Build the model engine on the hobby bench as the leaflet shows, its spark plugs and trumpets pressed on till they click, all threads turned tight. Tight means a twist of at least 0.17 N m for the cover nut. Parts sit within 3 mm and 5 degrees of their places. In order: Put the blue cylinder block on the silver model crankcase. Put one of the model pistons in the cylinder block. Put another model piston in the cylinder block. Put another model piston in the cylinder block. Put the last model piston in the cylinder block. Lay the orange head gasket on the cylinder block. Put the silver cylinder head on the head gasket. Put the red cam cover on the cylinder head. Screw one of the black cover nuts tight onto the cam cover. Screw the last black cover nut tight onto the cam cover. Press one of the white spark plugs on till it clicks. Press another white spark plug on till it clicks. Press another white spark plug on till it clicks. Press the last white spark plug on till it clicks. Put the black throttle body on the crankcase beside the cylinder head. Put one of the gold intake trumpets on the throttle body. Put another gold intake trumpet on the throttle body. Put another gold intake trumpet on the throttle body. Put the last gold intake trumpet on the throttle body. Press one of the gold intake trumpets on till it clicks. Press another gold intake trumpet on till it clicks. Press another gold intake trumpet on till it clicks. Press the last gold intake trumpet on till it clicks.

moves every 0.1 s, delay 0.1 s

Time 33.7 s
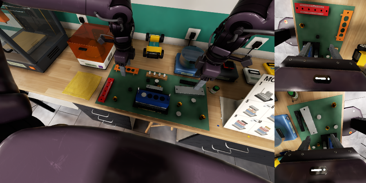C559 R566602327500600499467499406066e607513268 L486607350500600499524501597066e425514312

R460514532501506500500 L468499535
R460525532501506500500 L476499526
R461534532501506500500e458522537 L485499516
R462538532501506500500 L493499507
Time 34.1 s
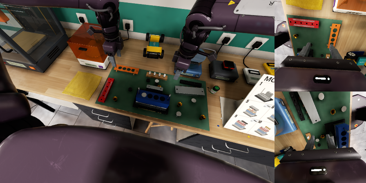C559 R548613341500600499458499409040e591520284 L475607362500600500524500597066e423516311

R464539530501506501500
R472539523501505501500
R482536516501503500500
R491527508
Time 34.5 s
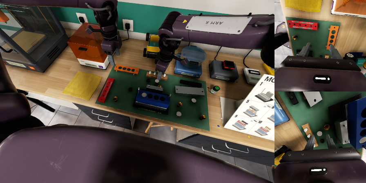C559 R535630352500600499452499413040e575533294 L474607362500600500524500597066e423516311

R498517502
R502507499
hold
R501499499
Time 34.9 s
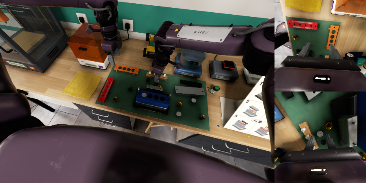C559 R535635353500600500451500413040e573536295 L474607362500600500524500597066e423516311

hold
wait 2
R501499498
R502499498 L502499498
hold
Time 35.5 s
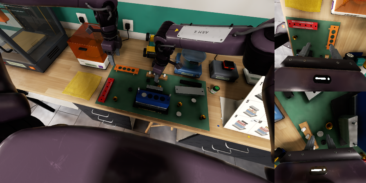C559 R535635353500600500451500413040e574536295 L475607362500600500524500597066e423516311

hold
hold
R501504498
R501510498
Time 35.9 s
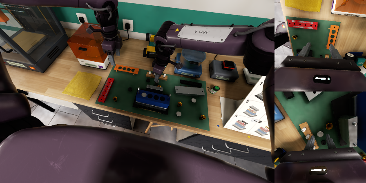C559 R535635353500600500451500413040e574536295 L475607362500600500524500597066e423516311

R501514498
R501514498
R501512498
R500508499
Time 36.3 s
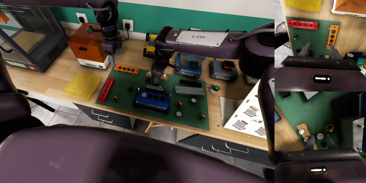C559 R535641353500600500451500413040e573540296 L475607362500600500524500597066e423516311

R500505499
hold
R501500498
R501500498500500500476
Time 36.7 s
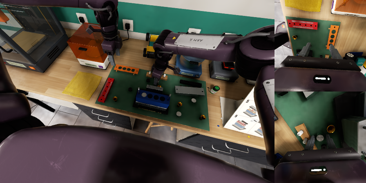C559 R535643353500600500451500413040e573541296 L475607362500600500524500597066e423516311

hold
R501499499
hold
hold
hold
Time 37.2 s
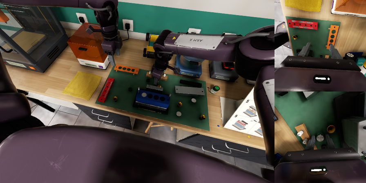C559 R535643353500600500451500413026e573541296 L475607362500600500524500597066e423516311

hold
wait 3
R501492498
R501483498
R501471498
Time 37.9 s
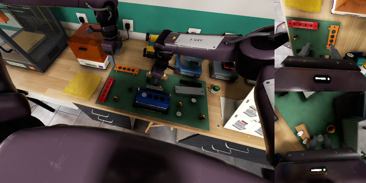C559 R535641353500600500451500413025e574539296 L475607362500600500524500597066e423516311

R500463495
R500459486500498500500
R501460475500496500500e516472489
R502467463500494500500
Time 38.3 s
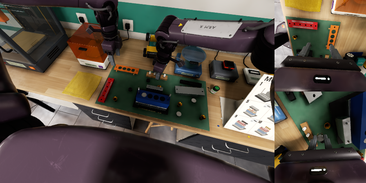C559 R535625349500600500453500412025e580528292 L475607362500600500524500597066e424516311

R502476454500492500500
R502487450499490500500
R501496450499490500500
R501500452499491501500e520494487
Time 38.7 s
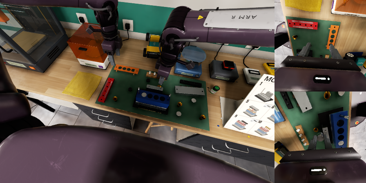C559 R536616330500600500465501406025e592522285 L475606362500600500524500597066e423516311

R501500458499493501500e516495489
R501501469499495500500e510500494
R500503481500497500500
R500505491500498500500
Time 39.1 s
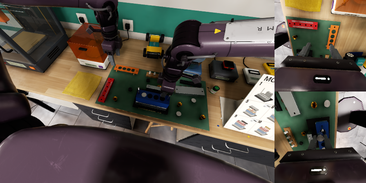C559 R536617315500600500474500403025e597521282 L475607363500600500524500597066e423516312

R500506497
hold
R501501499
hold
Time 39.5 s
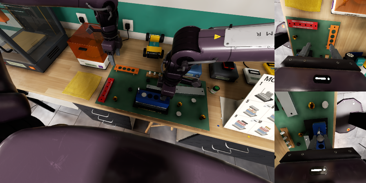C559 R536619313500600500475500403025e597522282 L475607362500600500524500597066e423516311

hold
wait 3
R500501500
R500502500
R500503499
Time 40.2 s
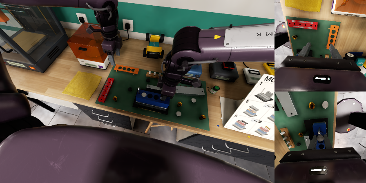C559 R536619314500600500475500403025e597522282 L475607362500600500524500597066e423516311

R500504499
R500504499
R500505499
R500507499
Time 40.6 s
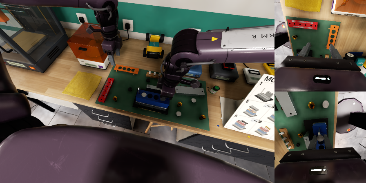C559 R536621314500600500475500403025e597524283 L475607362500600500524500597066e423516311

R500508499
R500507499
R500504499
R500502499
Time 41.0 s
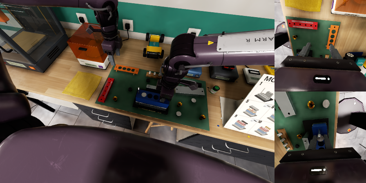C559 R536625314500600500475500403025e596525284 L475607362500600500524500597066e423516311

hold
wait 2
R501499499500500500510
R501499499500500500508
hold
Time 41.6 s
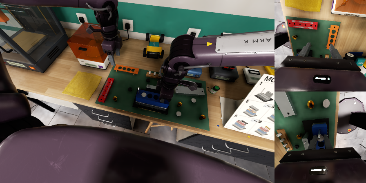C559 R536625314500600500475500403025e597526284 L475607362500600500524500597066e423516311

hold
R500495498
R500487499
R500476499
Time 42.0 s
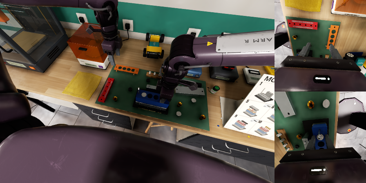C559 R536624313500600500475500403033e597524283 L475607362500600500524500597066e423516311

R500465499e501481491
R504466496500500500508e502478488
R508475493e504479485
R518487488e512485482
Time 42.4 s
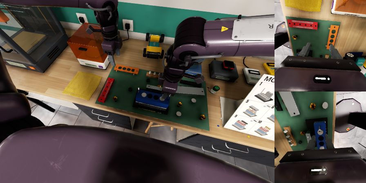C559 R537611313500600500475500403033e599516278 L475607362500600500524500597066e424516311

R531495481e525494476
R539505475
R541515474
R534525478
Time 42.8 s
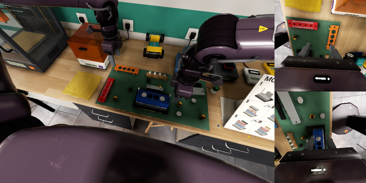C559 R550610305500600500475500403041e612516266 L475607363500600500524500597066e423516311

R522534485
R511539491
R504539496
R501532499
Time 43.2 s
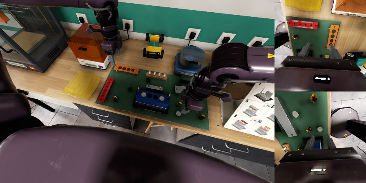C559 R559626299500600500475500403041e616525266 L475606363500600500524500597066e423516312

R500522499
R500512499
R500504499
hold
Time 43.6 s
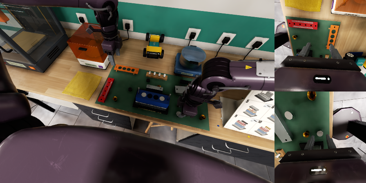C559 R559634299500600500475500403041e616529269 L475607362500600500524500597066e423516311

hold
hold
hold
R499500500
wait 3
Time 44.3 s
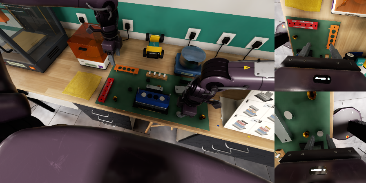C559 R558634300500600500475500403041e615529269 L475607363500600500524500597066e423516311

R500504499
R500510499
R501514499
R500514499
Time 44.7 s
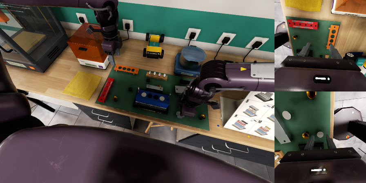C559 R559638300500600500475500403041e615531270 L475607363500600500524500597066e423516312

R500512499
R500509499
R500505499
hold
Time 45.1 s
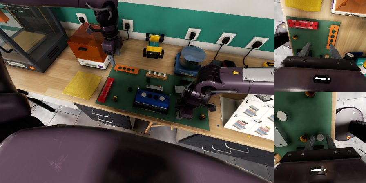C559 R559643300500600500475500403041e615534272 L475607363500600500524500597066e423516311

R500500499
R500500499500500500476
hold
hold
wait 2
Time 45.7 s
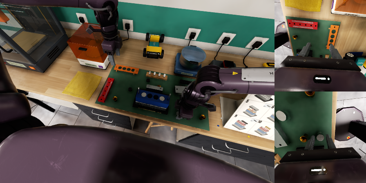C559 R559643300500600500475500403026e615534272 L475607363500600500524500597066e423516311

hold
hold
hold
R500492499500500500490
R500482499
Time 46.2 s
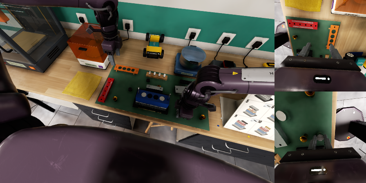C559 R559642300500600500475500403024e615533271 L475607363500600500524500597066e423516311

R500471499e502483492
R500462499e502478489
R500457499e502478487
R499457499e501480487
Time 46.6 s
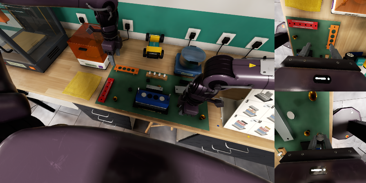C559 R559627300500600500475500403024e616525266 L475607362500600500524500597066e423516312

R493458503e496480493
R485458507
R473462513
R462469518e467476520
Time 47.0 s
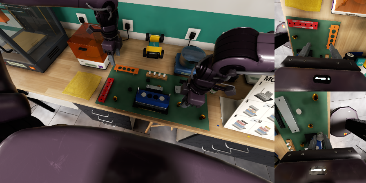C559 R552609303500600500475500403024e612516266 L475606363500600500524500597066e423516312

R456482521e458476525
R456493522e458488528
R460505520e463501528
R467516516e469509526
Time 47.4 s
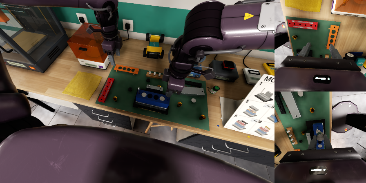C559 R534605312500600499475499403024e595510277 L475607363500600500524500597066e424516311

R480526510e479514521
R491531505e491520517
R497525501e498522513
R500516499e500514507
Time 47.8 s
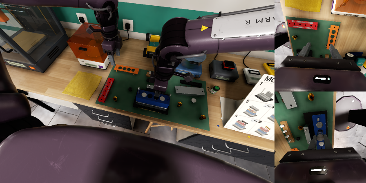C559 R527617316500600499475499403024e588518285 L475607362500600500524500597066e424516311

R501508498
hold
hold
hold
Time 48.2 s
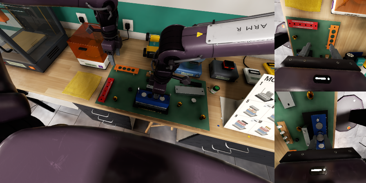C559 R527619316500600500475500403024e588519285 L475606362500600500524500597066e424516311

hold
hold
hold
R502499499
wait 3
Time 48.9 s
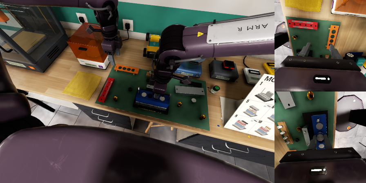C559 R528618316500600500475500403024e589519285 L475606362500600500524500597066e424516311

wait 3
R500501498
R500502499
R500503499
R501504499
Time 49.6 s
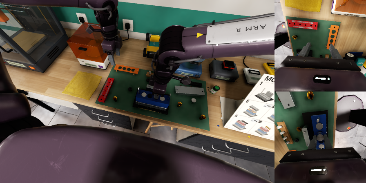C559 R528619316500600500475500403024e588519285 L475606362500600500524500597066e424516311

R501505499
R500505499
R500506499501500500500
R501507499
